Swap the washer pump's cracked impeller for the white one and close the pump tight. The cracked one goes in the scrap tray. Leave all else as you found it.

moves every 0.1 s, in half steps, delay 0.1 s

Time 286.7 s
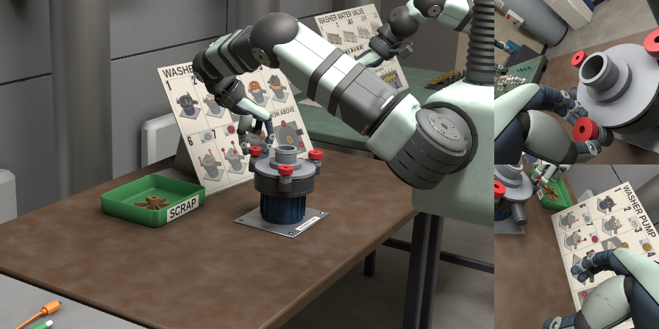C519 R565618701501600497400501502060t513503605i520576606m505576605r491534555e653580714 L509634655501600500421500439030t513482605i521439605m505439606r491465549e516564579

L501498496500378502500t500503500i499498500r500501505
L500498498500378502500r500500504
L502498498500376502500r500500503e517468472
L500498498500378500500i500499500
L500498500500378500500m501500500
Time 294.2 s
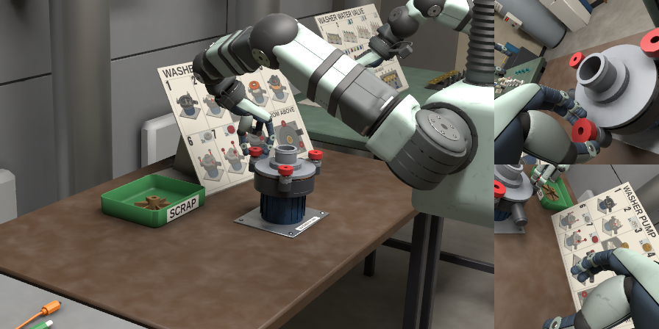C519 R565618701501600497400501502060t513503605i520576606m505576605r491534555e653580714 L509635655500600500421500439030t511481604i519438605m505439605r491466548e516565579

L501498496498376500500
L500496498500376502500r500500502
L502496498500378502500t501501500r500500504
L502498498500378502500i500499500r500501505
L500500498498378502500t501501500r500500505
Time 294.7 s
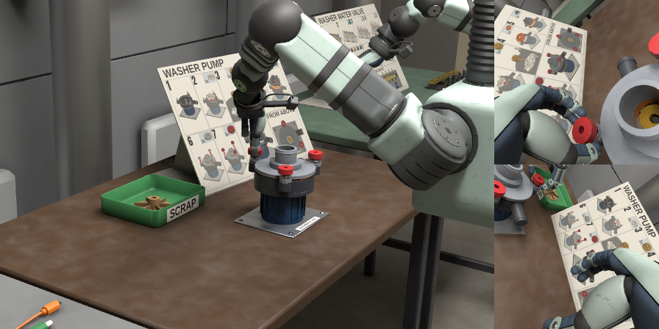C519 R565618701501600497400501502060t513503605i520576606m505576605r491534555e653580714 L509635654501600499521499402034t512484604i519438605m505437605r491466552e518556567

L500498500498380502500r500500503e554466578
L500498500500378502500r500500502
L500498500500376502500t500498500i500501500m500502500
L500498500498376502500t500495500i500504500m500505500
L502498498498384502500m500505500
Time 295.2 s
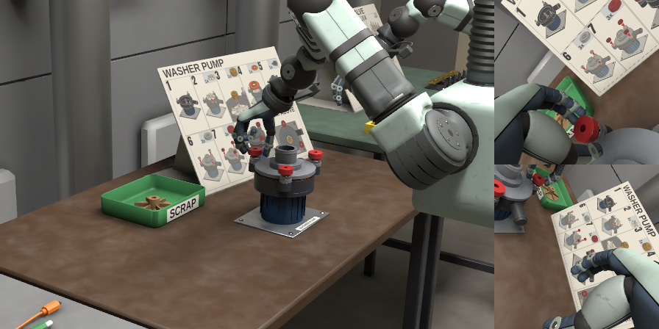C519 R565618702501600497400501502060t513503605i520576606m505576605r491534555e653580714 L509634655501600500596499474031t512483604i520438605m505439605r491466555e535551592

L504500499500424502500t500495500i500504500m500505500
Lt500496500i500504500m500505500
L501500496500496500500t500496500m500501499
Lt500499500i500499500m500502499
L503500496500508500500t500493498i500501499m500503498r500500499
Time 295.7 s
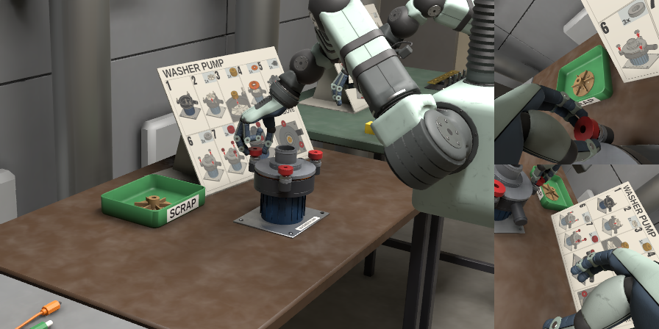C519 R564618701501600497400501502060t513503605i520576606m505576605r491534555e652579714 L509634655500600500600500507025t513479605i520442605m505442606r491466555e541554601

L501502496500550500500t501488497i500504499m500506498r500500498
L499500496500594498500i499506499m500507498
L499500494502616498500t500489497r500500498
L499500496502622498500t500487496m500507498r500500498
L500500498502622498500i499506499r500500498
